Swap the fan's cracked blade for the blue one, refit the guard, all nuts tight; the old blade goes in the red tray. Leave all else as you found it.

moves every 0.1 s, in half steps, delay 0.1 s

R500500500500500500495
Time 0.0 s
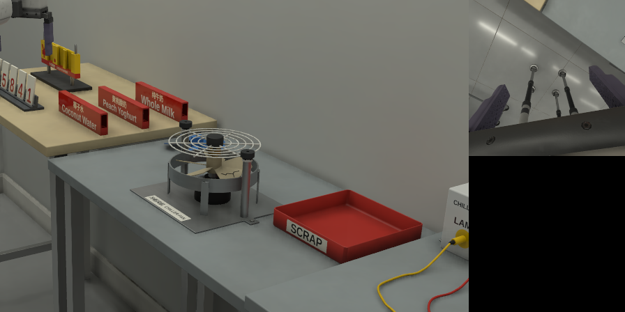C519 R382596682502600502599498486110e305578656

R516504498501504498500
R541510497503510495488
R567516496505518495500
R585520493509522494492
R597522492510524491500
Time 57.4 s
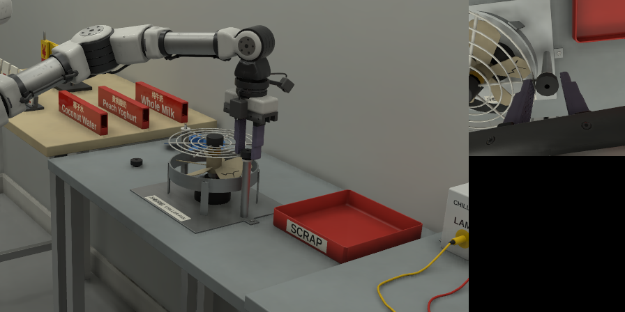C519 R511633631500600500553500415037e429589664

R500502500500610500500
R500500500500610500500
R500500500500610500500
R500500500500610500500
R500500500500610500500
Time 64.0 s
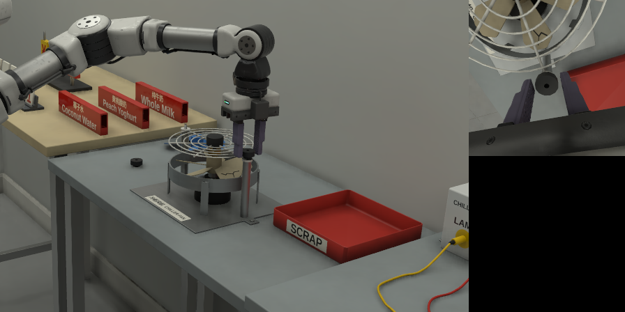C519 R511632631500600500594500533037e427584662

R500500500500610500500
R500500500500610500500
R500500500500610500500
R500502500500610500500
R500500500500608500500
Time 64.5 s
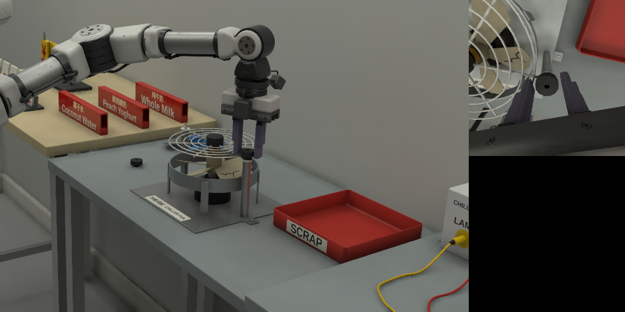C519 R511632631500600500577500436037e429588663

R500500500500608500500
R500500500500610500500e504524505
R500500500500610500500
R500502500500610500500
R500500500500610500500
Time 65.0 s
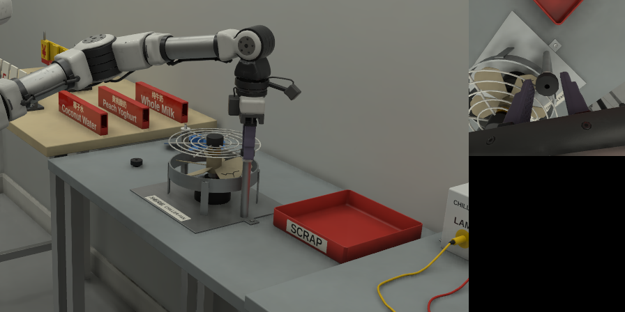C519 R511632631500600500485500401037e430593664

R500500500500608500500
R500500500500608500500
R500500500500610500500
R500500500500610500500e498488499
R500500500500608500500
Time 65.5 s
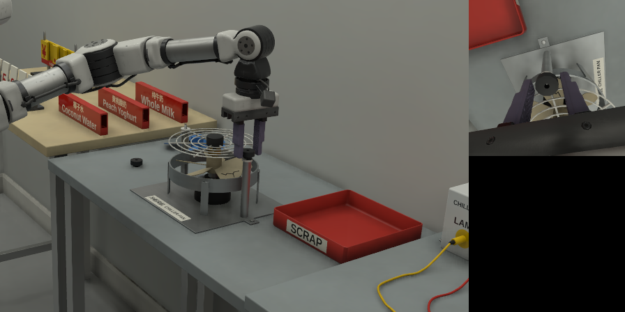C519 R511633631500600500404500471037e430594664

R498498501500608500500
R500502500500610500500
R500502500500610500500
R500500500500610500500e499490498
R500500500500610500500
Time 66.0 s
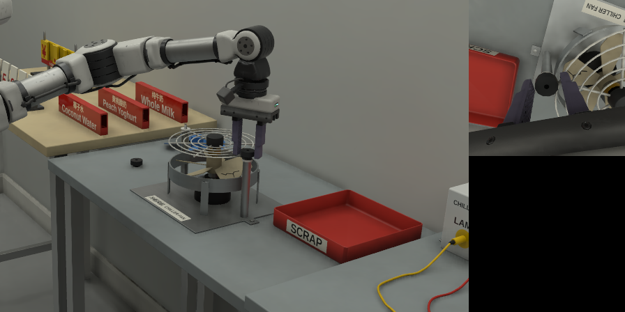C519 R511633631500600500419500559037e430594664

R501498502500608500500
R500500500501608502500
R500500500500610500500
R500500500500602500500
R500500500500564500500
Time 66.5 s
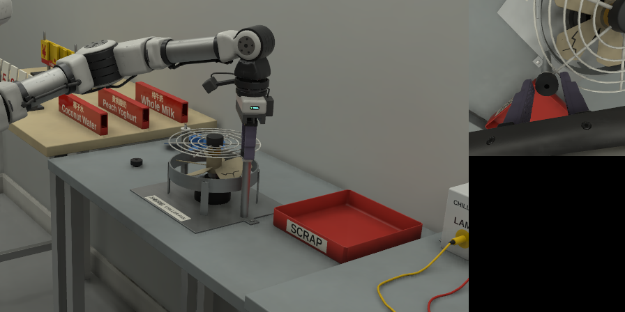C519 R511632631500600500507500600037e431596664

hold
R500500500500504500500
R500500500500500500481
hold
hold
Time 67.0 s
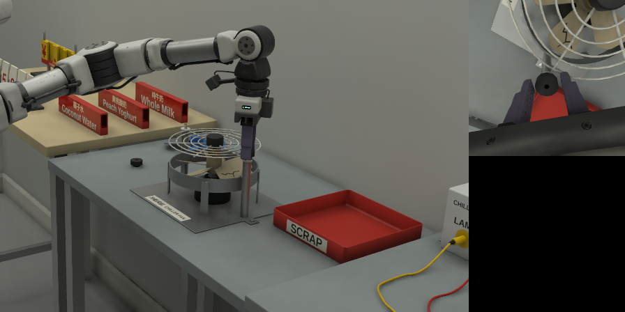C519 R511632631500600500517500599029e431596664

hold
R500500500500492500500
R500500500500454500500
R500500500500414500500
R500500500500394500500
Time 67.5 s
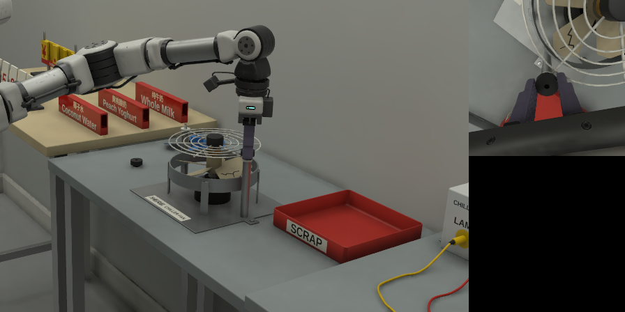C519 R511632631500600500484500599028e431595664

R500500500500392500500
R500500500502392499500
R500500500500390500500
R500500500500390500500
R500500500500390500500
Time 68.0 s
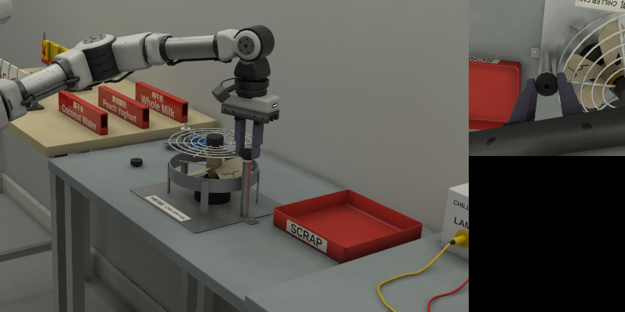C519 R511632631500600500407500537028e430592664

R500500500500390500500
R500500500500390500500
R500500500500390500500
R500498500500390500500
R500498500500392500500
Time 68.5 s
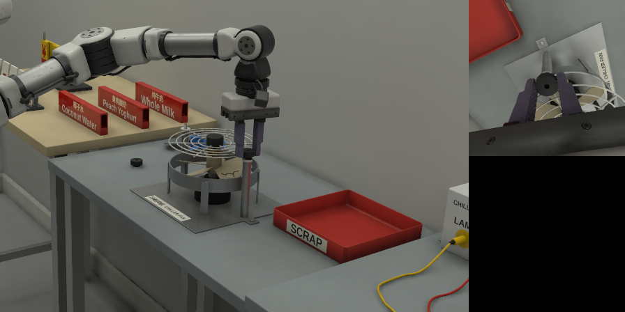C519 R511632631500600500420500439028e429588663

R500498500500392500500
R500498500500390500500
R500498500500390500500
R500498500500390500500
R500498500500390500500e498492499
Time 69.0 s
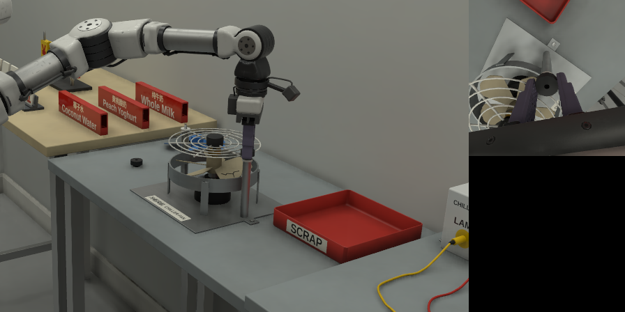C519 R511633631500600500510500401028e427583662

R500498500500390500500
R500498500500392500500e497492497
R500498500500392500500e501506502
R500498500500390500500
R500498500500390500500e498494499
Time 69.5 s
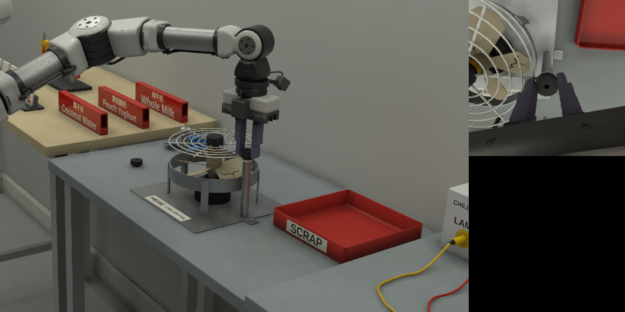C519 R511632631500600500590500457027e427583662

R500498500500390500500e501506502
R500498500500390500500
R500498500500390500500
R500498500500390500500e496486495
R500498500500398500510
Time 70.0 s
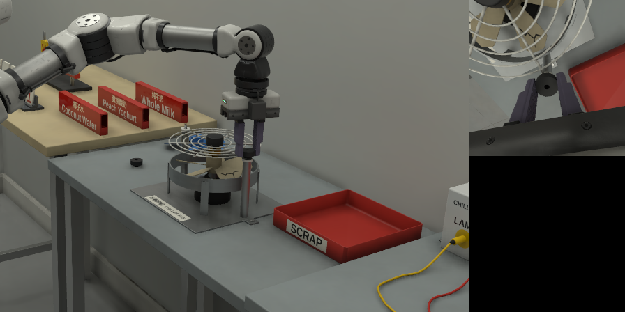C519 R510632631500600500583500556027e427581661

R502498499500436500500
hold
hold
hold
R498500501500500500500
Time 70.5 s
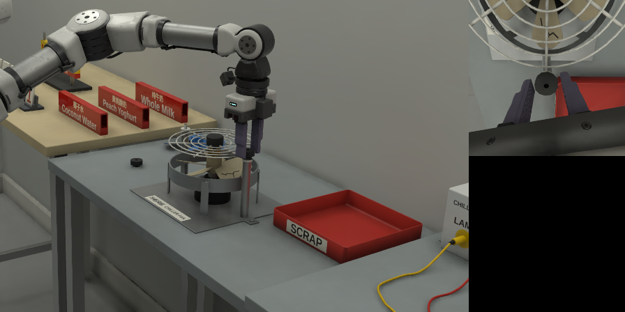C519 R511632631500600500564500577037e427580661

hold
hold
hold
R500500500500544500500
R500502500500586500500
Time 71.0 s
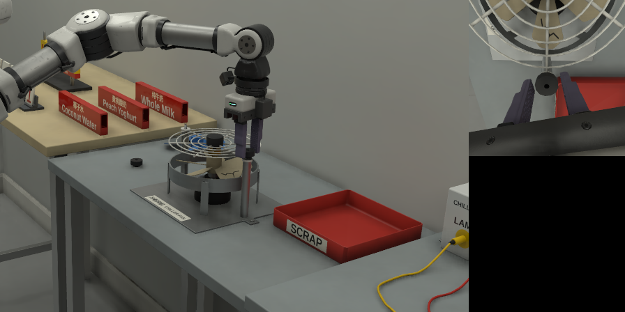C519 R510632631500600500573500568037e427580661

R500502500500602500500
R500500500500604500500
R500500500500604500500
R502500499500602500500
R500502500500602500500
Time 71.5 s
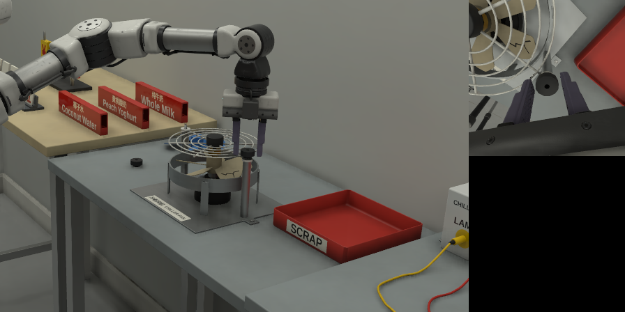C519 R511632631500600500598500479037e428585663

R500500500500604500500
R500500500500604500500
R500500500500604500500
R500500500500604500500
R499500498500604500500
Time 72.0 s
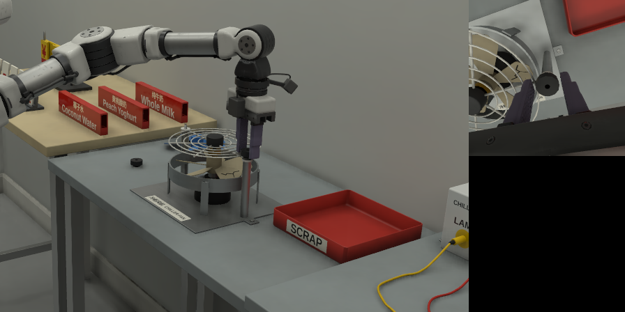C519 R511632631500600500537500407037e429589664

R500500500500602500500
R500500500500602500500
R500502500500604500500
R500502500500604500500
R500500500500602500500
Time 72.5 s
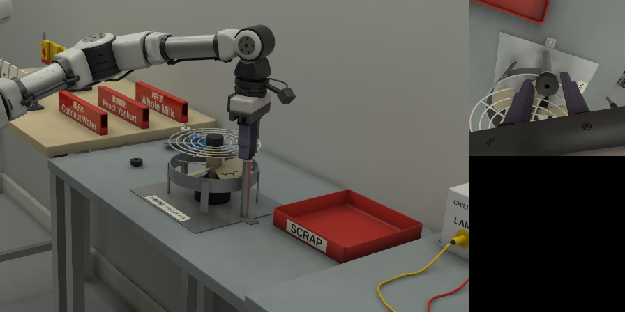C519 R511632631500600500444500417037e430593664

R500500500500602500500
R500500500500604500500
R500500500500604500500e498496501
R500500500500604500500
R498498501500604500500
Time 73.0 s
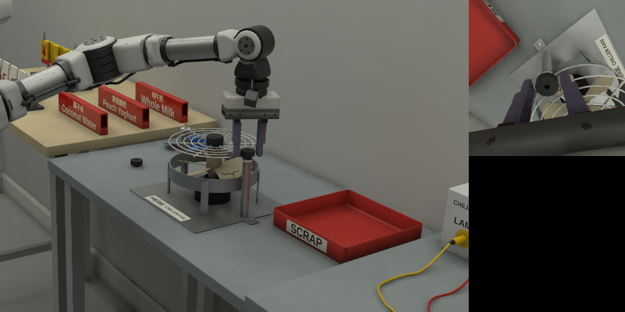C519 R511632631500600500400500499037e430593664

R500500500500604500500
R500500500500602500500
R500500500501602502500e501500498
R500500500501604502500e497484497
R500500500500604500500
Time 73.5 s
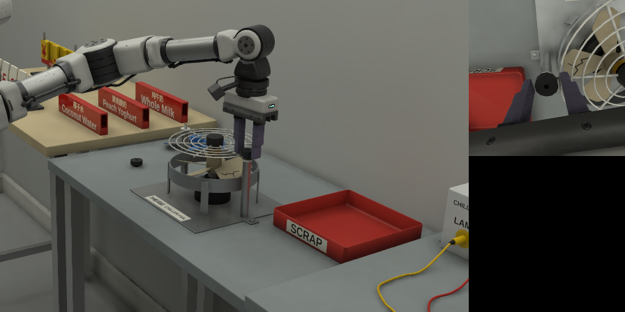C519 R511632631500600500443500582037e430594664

R500500500500602500500
R500502500500602500500
R500500500500596500500
R500500500500562500500
R500500500
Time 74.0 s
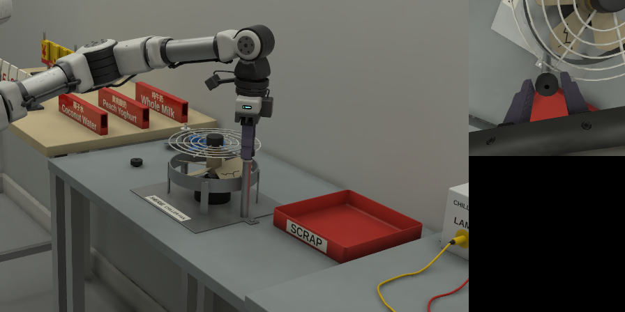C519 R511632631500600500523500597037e431595664

hold
R500500500500500500481
hold
hold
hold
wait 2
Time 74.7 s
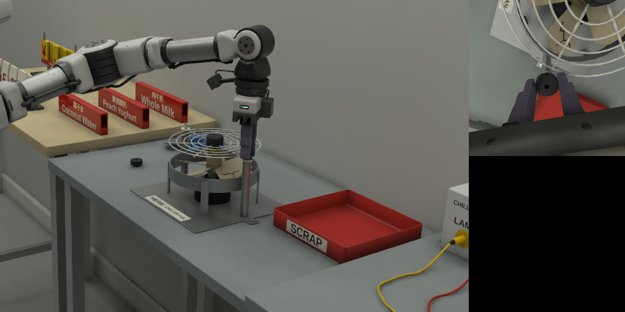C519 R511632631500600500524500597029e431595664

R500500500500492500500
R500500500500454500500
R500500500500414500500
R500500500500396500500
R500500500500394500500
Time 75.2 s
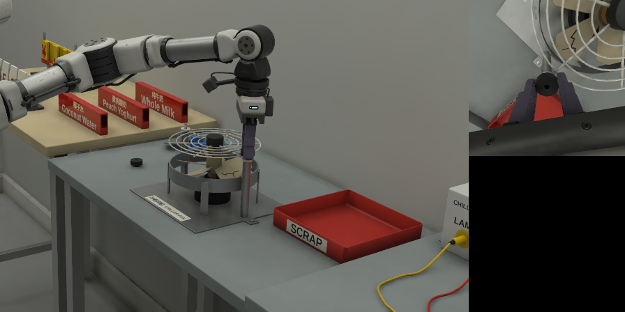C519 R511632631500600500472500596029e430594664

R500500500500392500500
R500500500500392500500
R501500502500392500500
R501500502500392500500
R501500502500392500500
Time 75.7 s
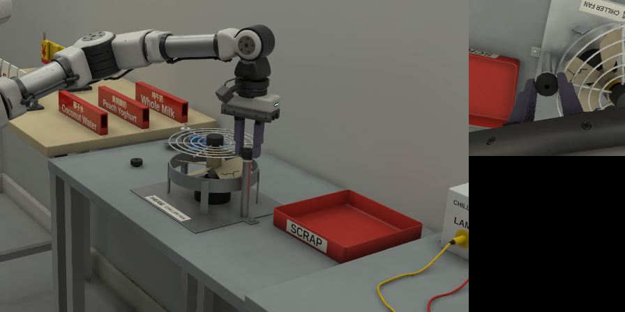C519 R511632631500600500404500527029e429590664

R500498500500392500500
R500498500500392500500
R501498502500392500500
R501498502500392500500
R501498502500392500500
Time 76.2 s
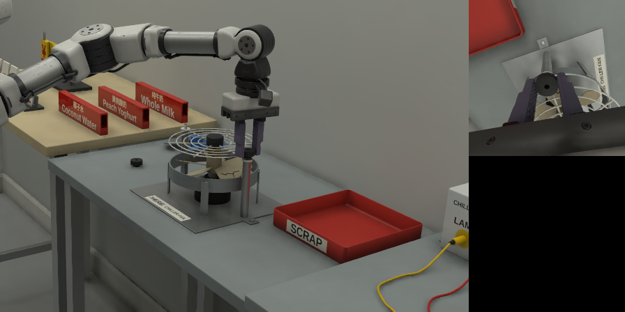C519 R511632631500600500426500433029e428586663

R501498502500392500500
R500498500500392500500
R500498500500392500500
R500498500500392500500e499496498
R501498502500392500500
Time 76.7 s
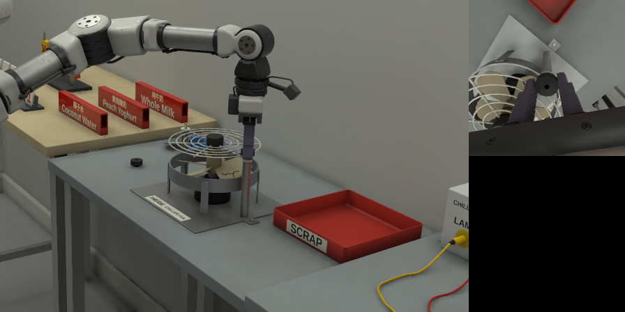C519 R511632631500600500518500402029e427583662

R500498500500392500500e500502500
R500498500500392500500e501506502
R500498500500392500500
R500498500500392500500e500498500
R500498500500392500500e501504502
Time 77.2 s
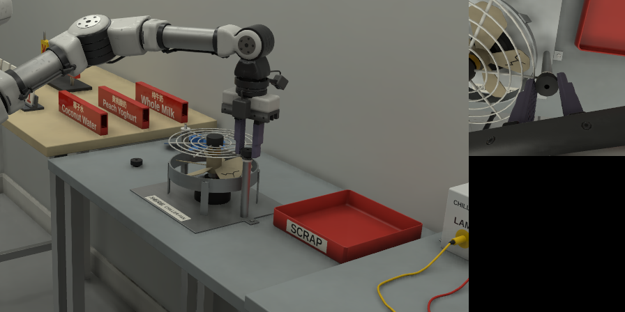C519 R511632631500600500593500463029e427583662

R500496500500392500500
R500496500500400500500e499496498
R500496500500436500500e502508501
hold
R500498500
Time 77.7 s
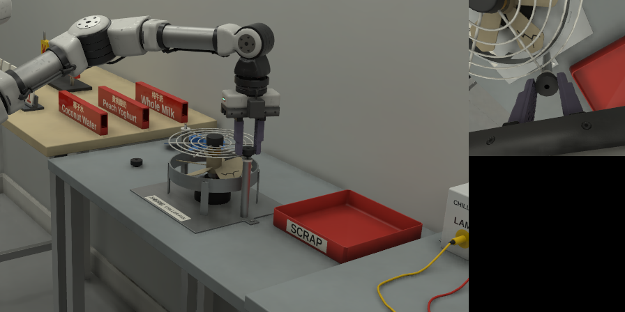C519 R511632631500600500595500531029e427583662

hold
hold
hold
R500488500e502502499
R497472503500502500500
R485460512500506500500
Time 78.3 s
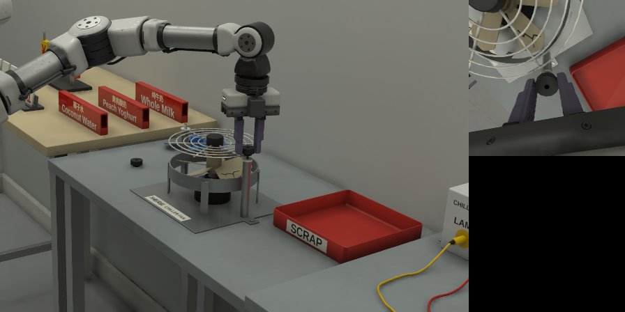C519 R511629631500600500595500530029e427583662

R471456522500510500500
R449464541500514500500
R432476554500518500500
R421488561498520501500
R418498564499520502500
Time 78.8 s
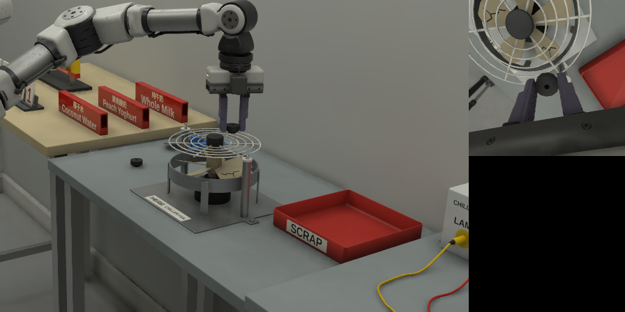C519 R498621641501600500598499518029e412578672

R418508564501520502500
R419516561501520502500e418516547
R421520561501520502500e417524545
R422526563500518500500
R422530563500518500500
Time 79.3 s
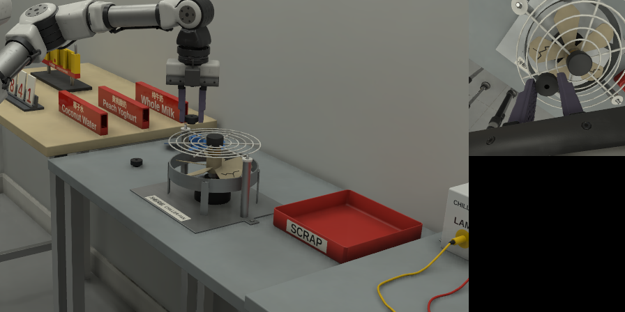C519 R475624658500600500600500499029e389583684

R423534560499520502500
R426540557501520502500
R428546557500520500500
R430552554500520500500
R433560551501518502500e425548512
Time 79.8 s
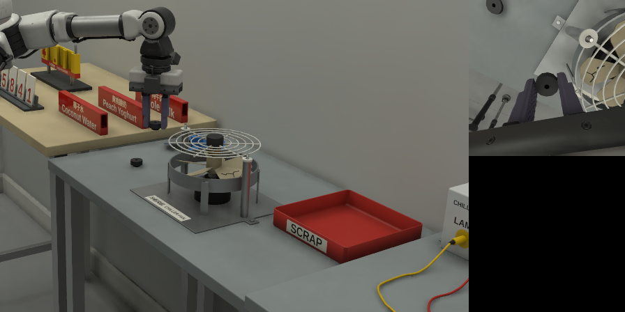C519 R455635673501600500598499481029e366592690

R438568548501518502500e430552509
R446574544500520500500e437552505
R456582535500520500500e451554503
R467586523500518500500
R481576513501514502500
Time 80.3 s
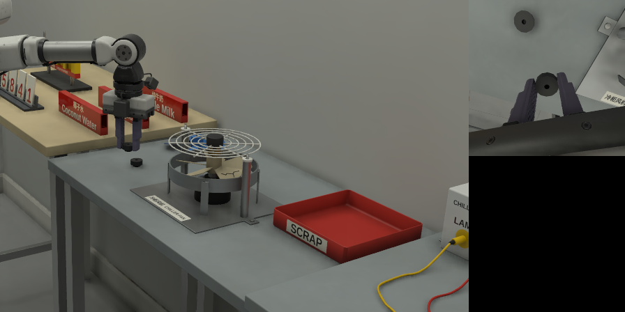C519 R440655684500600500593499463029e350606692

R491560506500510500500
R499540502
R500522500
R500508500
hold
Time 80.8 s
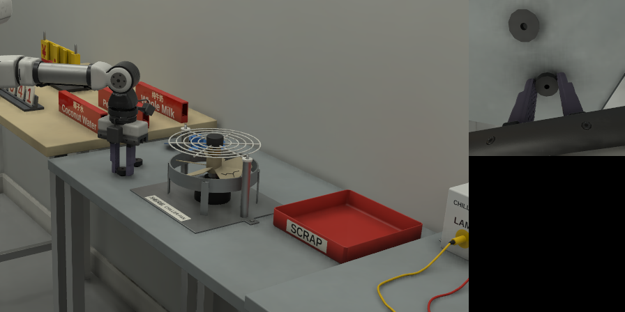C519 R438666685501600500591499458029e349611692

hold
R500506500501500502517
hold
hold
hold
R500500500
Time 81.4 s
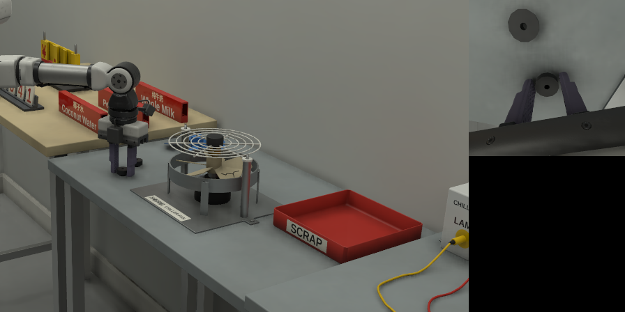C519 R438667685500600500591500457046e349611692

hold
R500484500
R500460500501502498500
R507434496502510493500
R516412491505520488500
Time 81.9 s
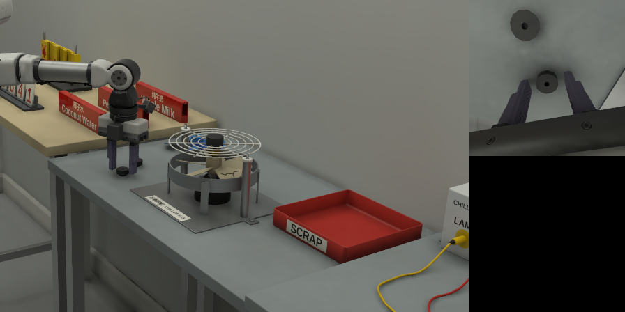C519 R439659685502600501589498455046e349607691

R529402484507528486500
R541404474508530485500
R555412464508530485500
R565422455509528487500e554472502
R574432451511528487500
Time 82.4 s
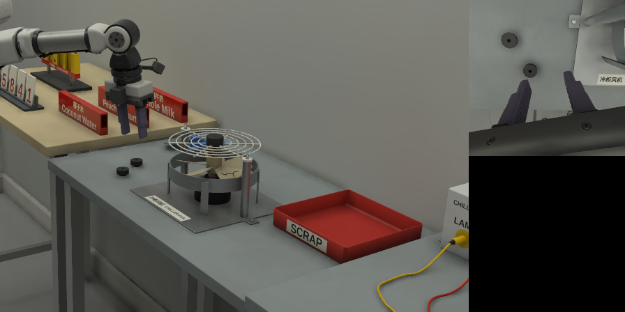C519 R449636679515599506575493434046e357598691

R580440445513528486500
R584448442513528486500
R586456441513528486500
R586464441513528486500
R586470441515528488500
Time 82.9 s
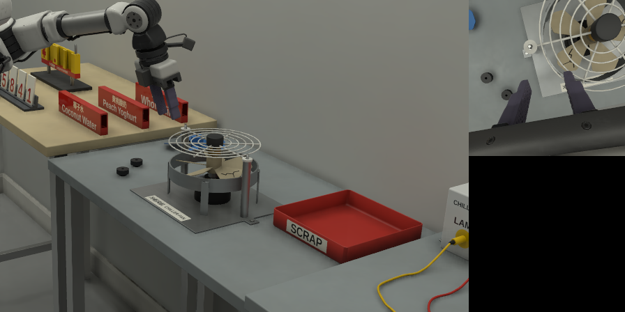C519 R472622664529595512554494416046e377589689

R578476446516524489500
R565484455512518491500e560490484
R542492470507512494500
R518498489503506497500
hold
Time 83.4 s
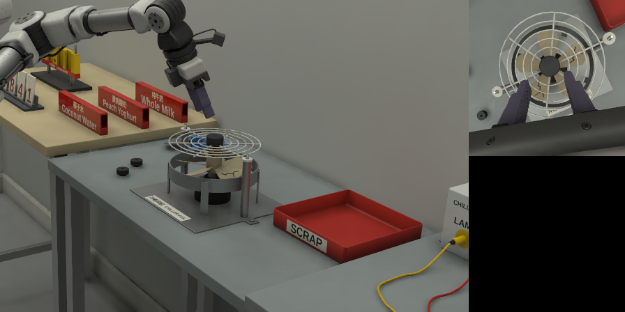C519 R488617653538591516538500408046e390586685

R498500501
hold
R507510502
R519526507
R523540510
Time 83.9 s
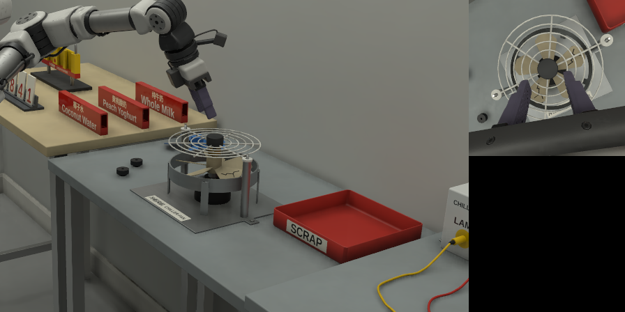C519 R489619653539591516538500407046e391587685

R523548510
R519546507
R509540504
R502530499
R498520501
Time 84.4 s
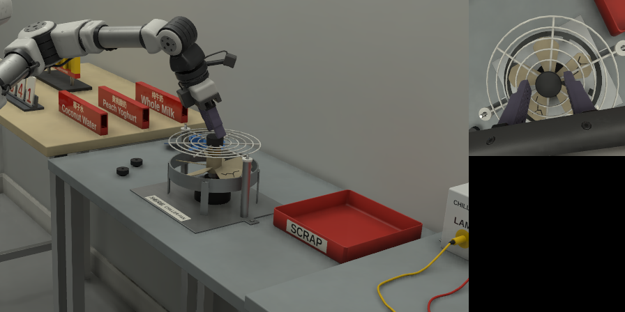C519 R494630655538591516538500407046e393592686

R498510501
R500504500
hold
R500500500500500500480
hold
hold
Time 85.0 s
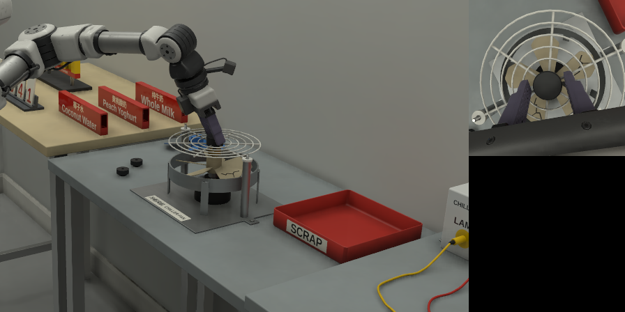C519 R494632655538591516538500407046e393593687

hold
hold
hold
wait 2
R500484500
R501470498
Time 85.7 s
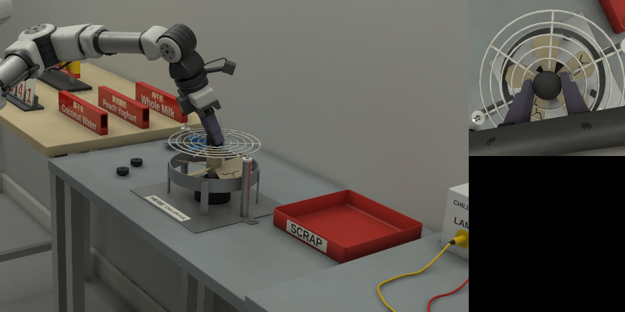C519 R494631655538591516538500407036e393592687

R502458491500502500500
R505454480500504500500
R510456454500508500500
R517466427500512500500
R523478411500512500500
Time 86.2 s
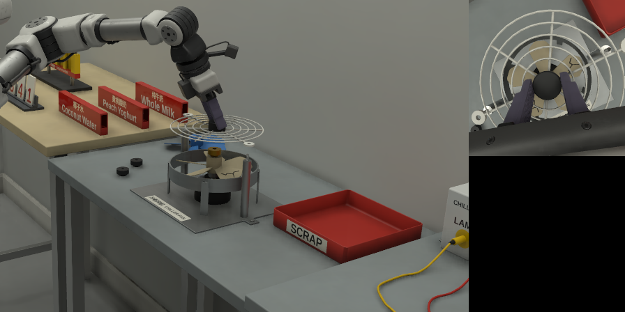C519 R495621648539591514534500406036e399586683

R525488402498512501500
R524500398498514501500
R524508398500514500500e563500464
R525518400500514500500
R525528402500514500500
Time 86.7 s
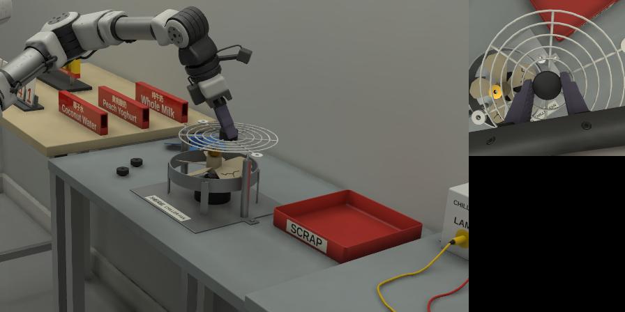C519 R503620621540591509522500402036e415584673

R524538406500512500500
R521546411499512498500
R519556418499514498500
R519566424500514500500
R516578436500514500500
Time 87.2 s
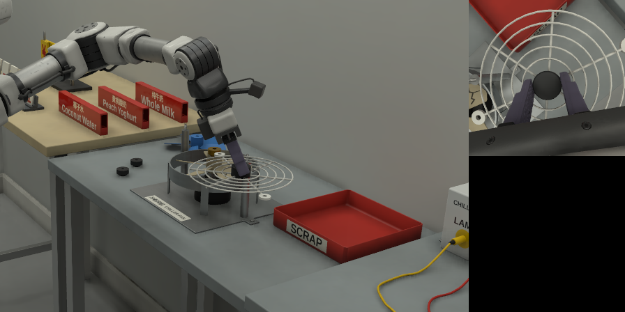C519 R509633597541591504509500400036e430589662

R512586447499514498500
R508590462499514498500
R505590474499512498500
R503580487500510500500
R501562496500506500500
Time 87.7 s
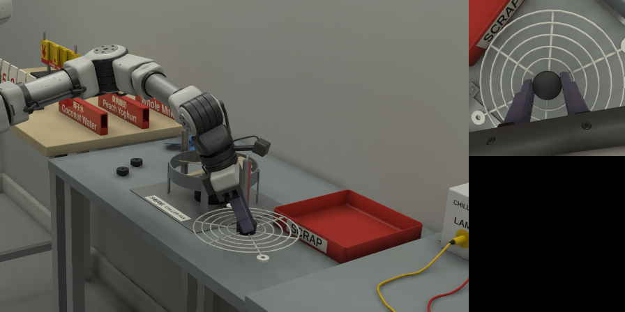C519 R512657586542591499497500400036e437600659

R500540500
R498522501
hold
R500500500
hold
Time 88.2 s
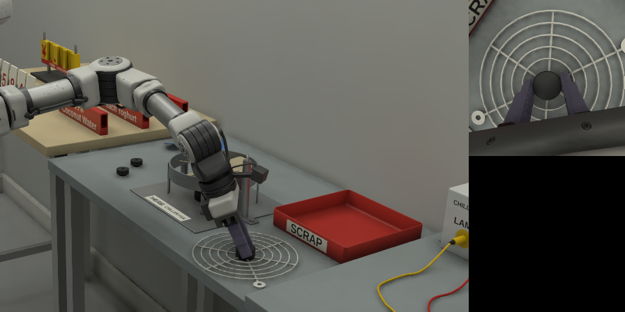C519 R512665585542591498496500400036e437603660

hold
R500502500500502500510
R500502500500502500507
hold
hold
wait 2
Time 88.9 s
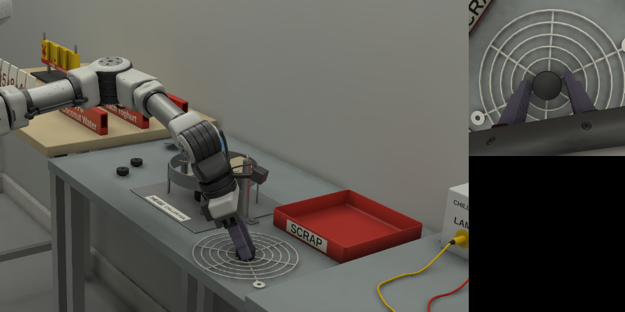C519 R512665585542591498495500400046e437604660

R500486500
R500466500500498500500
R499446511500496500500
R493432527501490502500
R486428547499486502500
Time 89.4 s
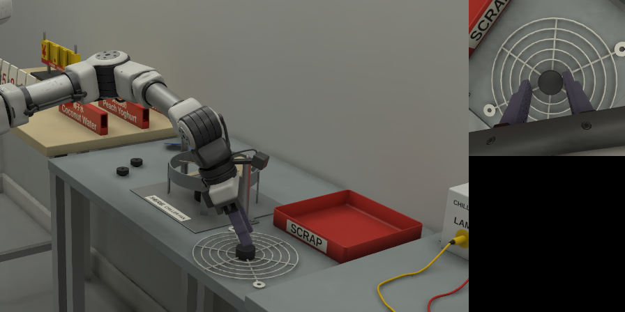C519 R511654588541591500499500400043e435598661

R480434565498486501500
R476444579500486500500
R474450586501484502500
R474456586501484502500
R474460588500484500500
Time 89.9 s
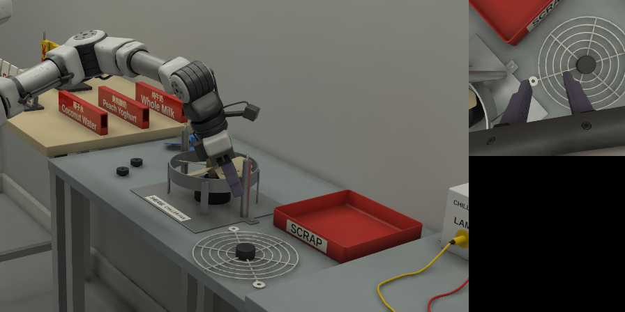C519 R505639609541591505513500401043e421590672

R473464592500484500500e439494542
R471466593500486500500
R471470593500486500503
R472470595500484500500
R472472595502484499500
